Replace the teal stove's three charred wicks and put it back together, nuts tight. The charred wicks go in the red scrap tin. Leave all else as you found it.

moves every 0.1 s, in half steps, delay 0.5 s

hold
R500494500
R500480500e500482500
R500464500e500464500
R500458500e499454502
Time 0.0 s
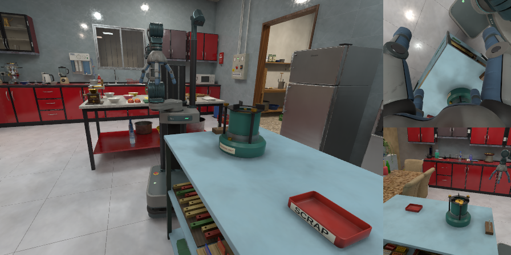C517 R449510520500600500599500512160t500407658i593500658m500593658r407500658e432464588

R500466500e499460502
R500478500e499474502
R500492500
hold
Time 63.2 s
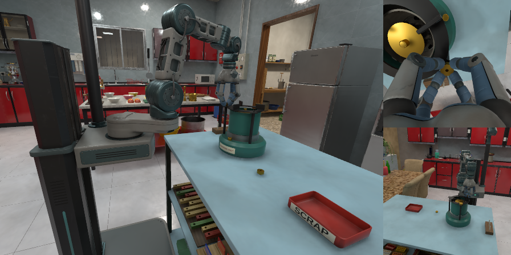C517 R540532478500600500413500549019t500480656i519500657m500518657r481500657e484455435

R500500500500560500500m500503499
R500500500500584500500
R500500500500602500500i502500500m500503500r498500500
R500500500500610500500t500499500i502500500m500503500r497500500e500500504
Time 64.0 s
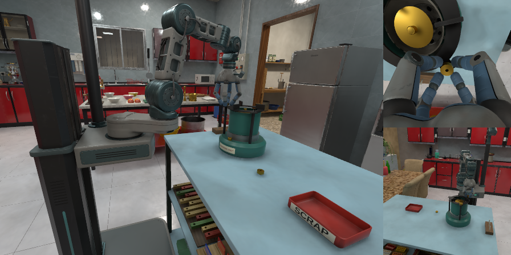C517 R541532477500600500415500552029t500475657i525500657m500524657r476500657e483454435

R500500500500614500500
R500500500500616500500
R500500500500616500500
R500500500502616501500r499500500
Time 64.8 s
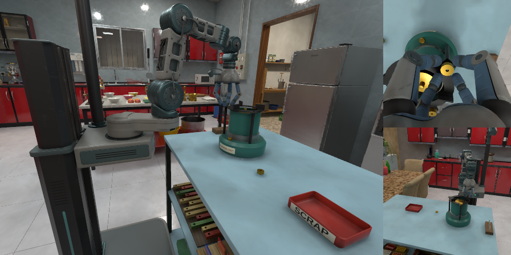C517 R541532477501600500559500581034t500473658i527500657m500526657r474500657e481454439

R500500500500614500500
R500500500500614500500e495498511
R500500500500616500500
R499500497500616500500
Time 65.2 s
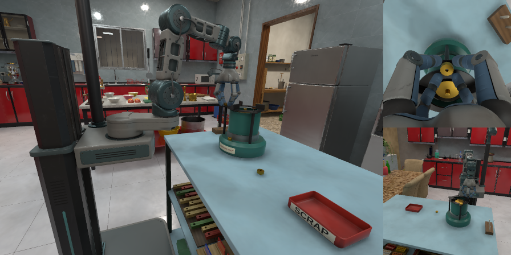C517 R541532478500600500599500512034t500473658i527500657m500526657r473500657e479453442

R498500499500616500500
R500500500500614500500
R500500500500614500500
R500500500500614500500
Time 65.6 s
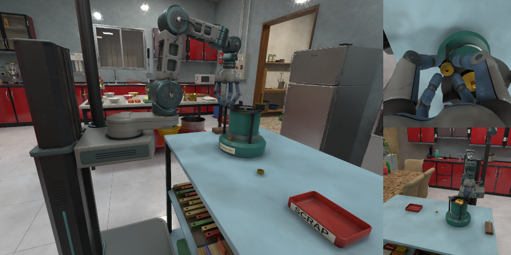C517 R541532478500600500576500435034t500473658i527500657m500526657r473500657e478453445

R500498500500606500500
R500498500500594500500t500505500i495500500m500496500r504500500
R500500500500568500500
R500502500498544499500t500505500i495500500m500496500r504500500
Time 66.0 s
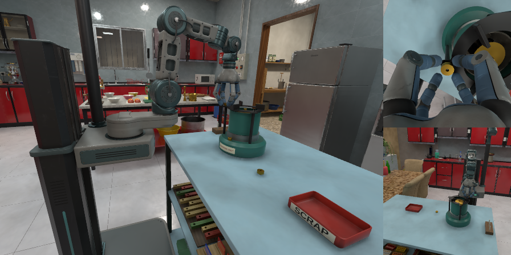C517 R541532477500600500504500400034t500473658i527500657m500526657r473500657e476453449

R500500500498522499500t500505500i495500500m500496500r504500500
R500500500t500505500i495500500m500496500r504500500
Rt500500499i498500500m500496500r504500500
Ri500500499m500501500r502500500
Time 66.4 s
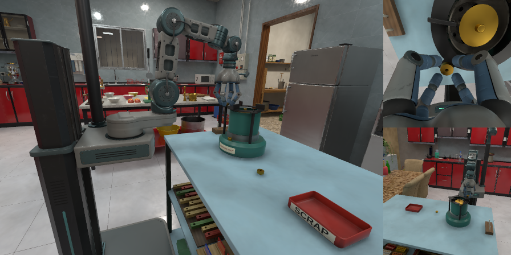C517 R540532477500600500437500422030t500476658i525500657m500525657r474500657e474453453

Rt500511495i486500493m500487494r512500494
Rt500520491i473500485m500475486r524500486
Rt500525486i465500477m500466478r533500478
Rr532500479
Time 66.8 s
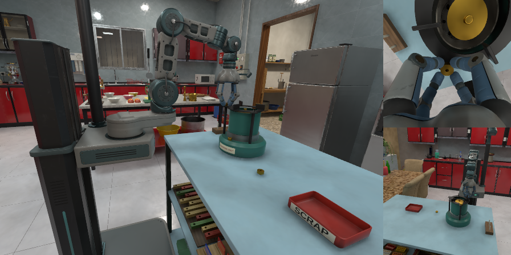C517 R541532477500600500426500432022t500479658i521500658m500521658r479500657e474453453

R498500499t500523487
hold
hold
R498500499500486500500t500522488i468500479m500469480r530500481
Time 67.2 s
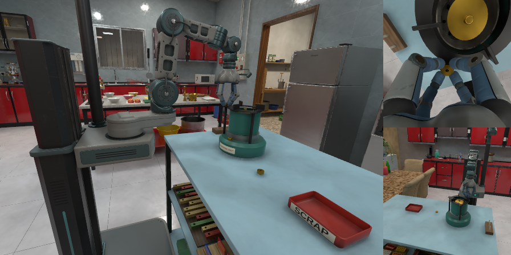C517 R541532477500600500427500432019t500481657i519500657m500519657r481500656e474453454

R499500497500466500500t500521488i469500480m500470480r529500481
R499500497500438500500t500521489i470500481m500471481r528500482
R501500498500416500500t500520489m500471482r528500483
R500500500499398502500m500472482r527500483e511500474
R500500500499388502500i471500482
R501500498502384501500
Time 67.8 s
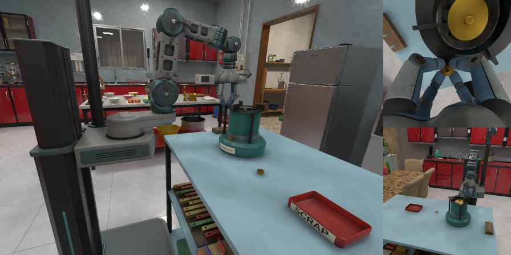C517 R541532477500600500431500427018t500482657i519500657m500519657r481500656e474453453

R499500497502386501500
R499500497500386500500
R501500498500384500500
R500500500499384502500
